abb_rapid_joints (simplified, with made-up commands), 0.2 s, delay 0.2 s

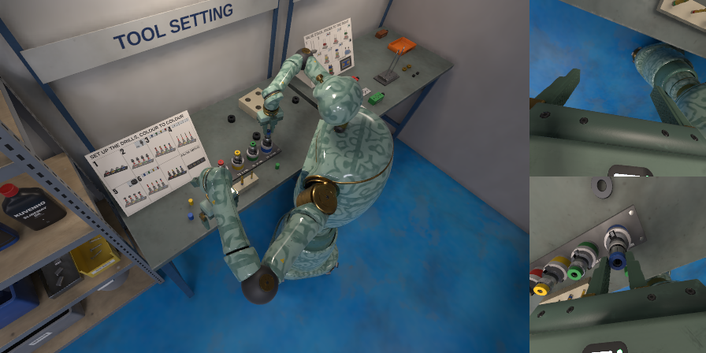R joints 106 45 -94 131 -118 106 -83, 358 -157 153, 0 0 -100, -70 -71 1, 25. L joints 122 79 -94 126 154 -131 71, 353 354 242, 0 0 -100, -42 -91 0, 110. Torso joints 321. Base. Camera 133 690 1069, 14 -54 -83, -94 -34 7
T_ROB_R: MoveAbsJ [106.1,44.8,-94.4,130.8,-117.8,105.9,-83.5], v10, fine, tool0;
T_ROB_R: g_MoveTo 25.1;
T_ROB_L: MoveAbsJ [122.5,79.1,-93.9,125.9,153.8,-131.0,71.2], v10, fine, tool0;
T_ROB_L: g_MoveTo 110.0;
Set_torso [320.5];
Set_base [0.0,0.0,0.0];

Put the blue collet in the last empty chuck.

T_ROB_R: MoveAbsJ [105.6,44.8,-94.7,130.9,-118.4,105.6,-83.1], v10, fine, tool0;
T_ROB_R: g_MoveTo 15.0;
Set_base [-0.2,-0.2,0.0];
